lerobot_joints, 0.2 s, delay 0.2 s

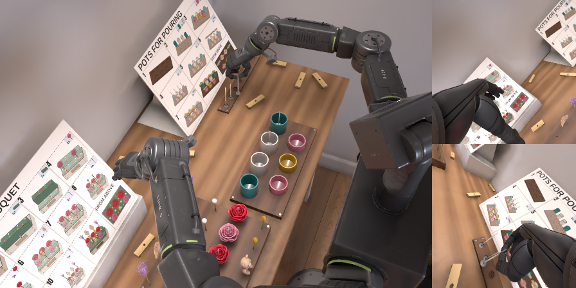R joints 75 74 -77 78 106 -55 -35, 556 -444 902, 2 0 -100, 85 53 2, 0, tips 15 32 91, 16 44 91, 6 36 61, -8 33 55, -18 33 49. L joints 140 36 -120 101 100 -61 52, 541 118 1132, 0 0 -100, -99 17 0, 81, tips 13 10 103, 18 -89 104, 3 -90 105, -11 -90 102, -24 -88 86. Torso joints 656. Base. Camera 148 532 1993, 27 -53 -81, -91 -41 -4
{"right_j1.pos": 75.0, "right_j2.pos": 73.5, "right_j3.pos": -77.0, "right_j4.pos": 78.1, "right_j5.pos": 106.2, "right_j6.pos": -54.6, "right_j7.pos": -35.2, "right_grip.pos": 0, "right_thumb_x.pos": 14.6, "right_thumb_y.pos": 31.9, "right_thumb_z.pos": 90.7, "right_index_x.pos": 15.8, "right_index_y.pos": 44.3, "right_index_z.pos": 91.4, "right_middle_x.pos": 5.6, "right_middle_y.pos": 36.3, "right_middle_z.pos": 60.7, "right_ring_x.pos": -8.1, "right_ring_y.pos": 33.4, "right_ring_z.pos": 54.6, "right_little_x.pos": -17.9, "right_little_y.pos": 33.0, "right_little_z.pos": 49.1, "left_j1.pos": 139.6, "left_j2.pos": 35.6, "left_j3.pos": -119.8, "left_j4.pos": 100.7, "left_j5.pos": 100.1, "left_j6.pos": -61.5, "left_j7.pos": 51.6, "left_grip.pos": 100, "left_thumb_x.pos": 12.7, "left_thumb_y.pos": 10.3, "left_thumb_z.pos": 103.3, "left_index_x.pos": 17.7, "left_index_y.pos": -89.1, "left_index_z.pos": 104.2, "left_middle_x.pos": 3.3, "left_middle_y.pos": -89.6, "left_middle_z.pos": 105.2, "left_ring_x.pos": -10.5, "left_ring_y.pos": -90.1, "left_ring_z.pos": 102.1, "left_little_x.pos": -23.7, "left_little_y.pos": -87.9, "left_little_z.pos": 85.7, "t1.pos": 655.9, "forward.pos": 0.0, "left.pos": 0.0, "turn_left.pos": 0.0}

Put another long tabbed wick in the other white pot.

{"right_j1.pos": 74.2, "right_j2.pos": 82.6, "right_j3.pos": -76.0, "right_j4.pos": 104.9, "right_j5.pos": 101.2, "right_j6.pos": -51.3, "right_j7.pos": -21.6, "right_grip.pos": 0, "right_thumb_x.pos": 14.6, "right_thumb_y.pos": 32.7, "right_thumb_z.pos": 90.5, "right_index_x.pos": 15.8, "right_index_y.pos": 43.9, "right_index_z.pos": 91.6, "right_middle_x.pos": 5.5, "right_middle_y.pos": 36.2, "right_middle_z.pos": 60.6, "right_ring_x.pos": -8.1, "right_ring_y.pos": 33.5, "right_ring_z.pos": 54.9, "right_little_x.pos": -17.8, "right_little_y.pos": 33.0, "right_little_z.pos": 49.0, "left_j1.pos": 139.6, "left_j2.pos": 35.5, "left_j3.pos": -119.8, "left_j4.pos": 100.7, "left_j5.pos": 100.1, "left_j6.pos": -61.4, "left_j7.pos": 51.6, "left_grip.pos": 100, "left_thumb_x.pos": 12.7, "left_thumb_y.pos": 10.3, "left_thumb_z.pos": 103.3, "left_index_x.pos": 17.7, "left_index_y.pos": -89.1, "left_index_z.pos": 104.2, "left_middle_x.pos": 3.3, "left_middle_y.pos": -89.6, "left_middle_z.pos": 105.2, "left_ring_x.pos": -10.5, "left_ring_y.pos": -90.1, "left_ring_z.pos": 102.1, "left_little_x.pos": -23.7, "left_little_y.pos": -87.9, "left_little_z.pos": 85.7, "t1.pos": 655.9, "forward.pos": 0.0, "left.pos": 0.0, "turn_left.pos": 0.0}
